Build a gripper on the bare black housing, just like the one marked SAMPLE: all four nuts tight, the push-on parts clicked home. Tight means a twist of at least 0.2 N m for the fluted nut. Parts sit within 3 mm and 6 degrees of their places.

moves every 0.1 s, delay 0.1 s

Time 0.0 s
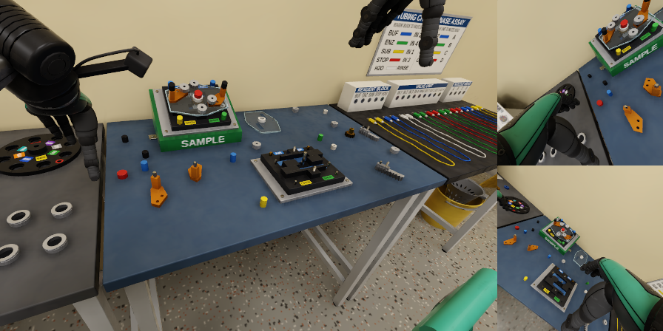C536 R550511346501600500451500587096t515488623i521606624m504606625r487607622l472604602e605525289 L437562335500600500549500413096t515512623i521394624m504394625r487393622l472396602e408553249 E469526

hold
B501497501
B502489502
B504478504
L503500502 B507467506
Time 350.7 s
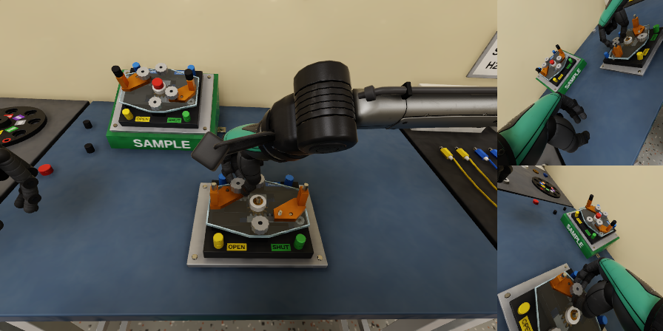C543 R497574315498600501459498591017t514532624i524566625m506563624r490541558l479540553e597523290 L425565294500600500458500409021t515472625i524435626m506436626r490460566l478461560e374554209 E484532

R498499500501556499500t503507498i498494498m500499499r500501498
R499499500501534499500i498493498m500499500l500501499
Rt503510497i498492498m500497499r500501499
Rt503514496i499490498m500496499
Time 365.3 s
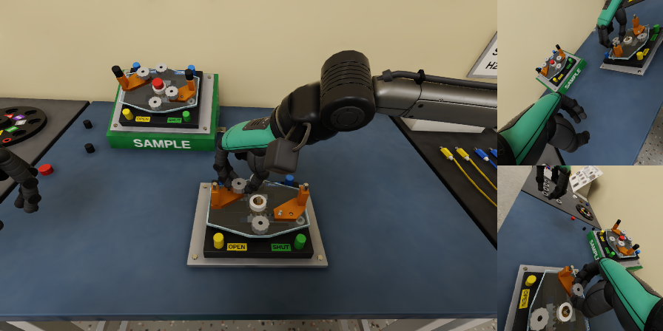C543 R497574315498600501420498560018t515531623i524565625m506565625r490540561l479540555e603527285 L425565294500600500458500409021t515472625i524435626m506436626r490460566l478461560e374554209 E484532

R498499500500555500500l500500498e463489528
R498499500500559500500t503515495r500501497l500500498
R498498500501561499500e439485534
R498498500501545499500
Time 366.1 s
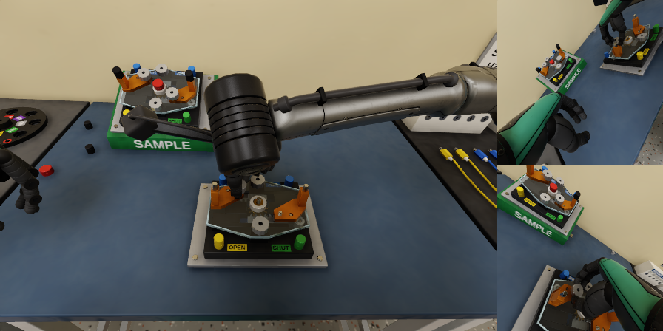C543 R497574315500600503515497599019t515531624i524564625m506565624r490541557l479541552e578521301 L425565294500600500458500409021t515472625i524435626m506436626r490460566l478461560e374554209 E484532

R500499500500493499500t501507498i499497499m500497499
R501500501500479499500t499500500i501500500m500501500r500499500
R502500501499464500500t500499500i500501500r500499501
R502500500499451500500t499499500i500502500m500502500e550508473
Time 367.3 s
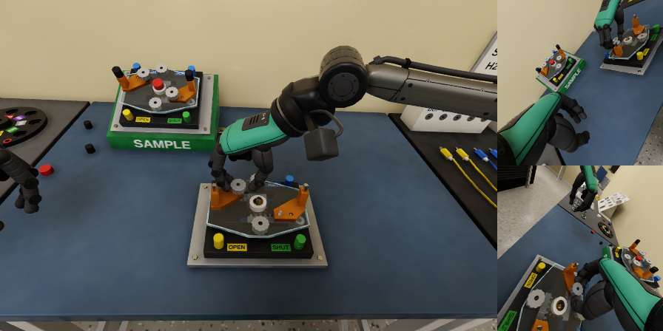C543 R497574316498600500401498512027t514526624i524569625m506568624r490541559l478540553e602527286 L425565294500600500458500409021t515472625i524435626m506436626r490460566l478461560e374554209 E484532

R500500499
hold
Rt501500501m500501501r500499505l501499504
Rt501504501i500496501m500497501r500499507l501499506
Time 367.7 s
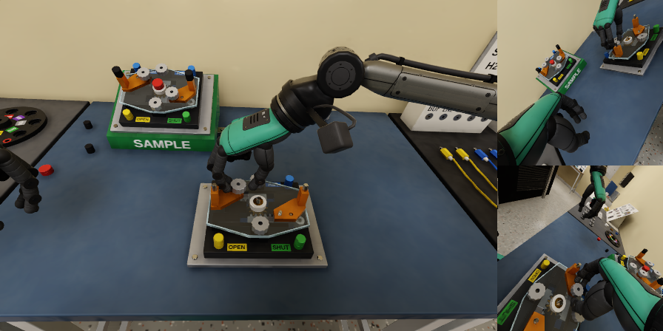C543 R497574316497600500400497504027t514526624i524568625m506568624r490541559l478540554e601529287 L425565294500600500458500409021t515472625i524435626m506436626r490460566l478461560e374554209 E484532

R500500500500502499500t501504500r500500506
R500500500500504499500i499499500m500499500
R500500500500506500500i499499500m500499500
R501500500500513500500i499498499m500497500
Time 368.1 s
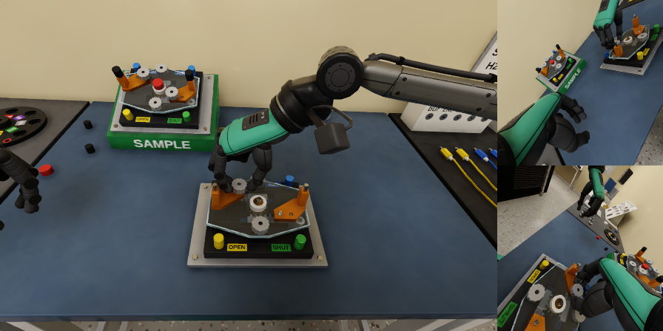C543 R497574316498600499400498508022t515528624i524566626m506566625r490540566l479539559e601528287 L425565294500600500458500409021t515472625i524435626m506436626r490460566l478461560e374554209 E484532

R500500499500523500500t500503499i500496499m500498499
R500500499500534500500t501509498i499494498m500496498r500500498l500501498
R500499498501542500500t502514496i499493498m500495497r500500497l501500497
R500499498501548500500t503516496i499492498m500495498r500500497l501500497
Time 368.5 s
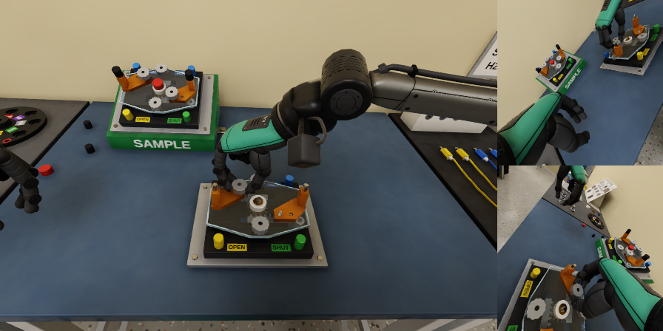C543 R497574316498600500410498543020t514529624i524565625m506564625r490540565l479539558e603527285 L425565294500600500458500409021t515472625i524435626m506436626r490460566l478461560e374554209 E484532

R498499499500552500500r500500497l501500497
R498499499500556500500t503514496r500500497e464490528
R498499500501560500500t504512497r500500497l500500498
R498499500501559499500t504510497i498493498m499496499r500500497l500500498e442488534
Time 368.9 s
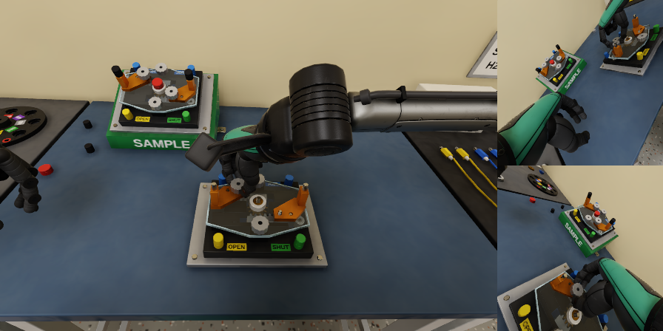C543 R497574315498600501462498593019t514531624i524565626m507564625r490540561l479539555e596524291 L425565294500600500458500409021t515472625i524435626m506436626r490460566l478461560e374554209 E484532

R498498500501541499500t504509497i499494498m499497499l500500498
R499498500501518499500t503508498i499495499m500498500r500501497l500501498
Rt503508498m500499500
Rt504510498i499494499l500501499
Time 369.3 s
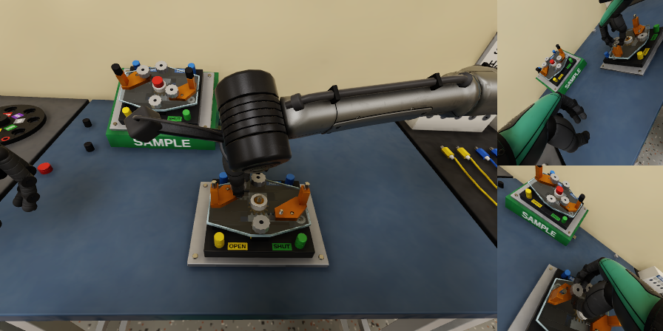C543 R497573315499600503509497600019t514530624i524565626m506564625r490541558l479540552e581521300 L425564294500600500458500409021t515472625i524435626m506436626r490460566l478461560e374554209 E484532

Rt503507498i499495498r499501499l500501499
Rt503505499i499496499m500500499r499502500
Rt502504499l500500501
Rt503505499r500500502
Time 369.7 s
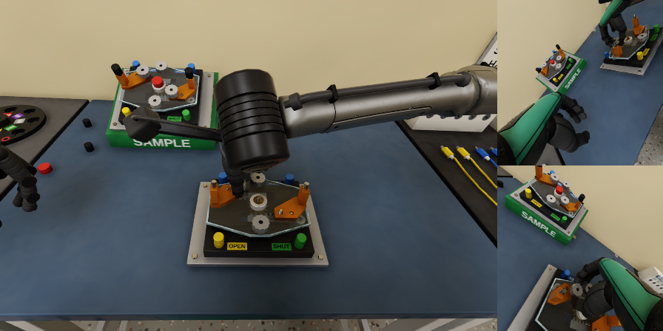C543 R497573315500600503509497600020t515529624i524565626m506564625r490542557l478541551e580521300 L425564294500600500458500409021t515472625i524435626m506436626r490460566l478461560e374554209 E484532

R500499500500499500500t501503499i499498499r500500501
R500500500500497500500t500501500i500499500r500500499l500500499
R501500500500490499500t500499500i500501500m500501501
R501500499500478499500t500499500i500502500m500502501r500500499
R501500500499464500500t500498500i500503500m500503501e538505480
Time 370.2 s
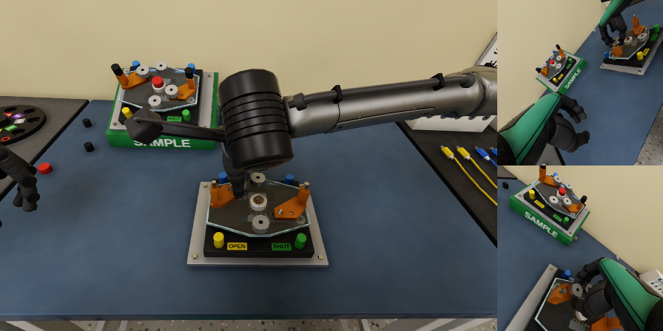C543 R497573315500600503502497600022t514528624i524566626m506564624r490542557l478541552e582522299 L425564294500600500458500409021t515472625i524435626m506436626r490460566l478461560e374554209 E484532

R501500500499451500500t500498500i500503500m500503500
R502500500500444501500t500497500r500499502l501500502
R502500500500445501500m500502500r500500503l501499504e535509472
R501500501500449501500r500499504l500499503
